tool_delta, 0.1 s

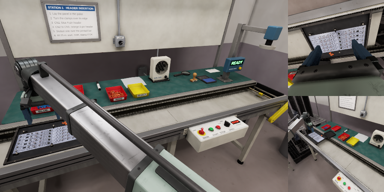R -400 437 544, 0 100 -1, -93 0 -38, 94. Camera 566, 2 50 87, 100 -4 0

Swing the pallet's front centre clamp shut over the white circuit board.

done
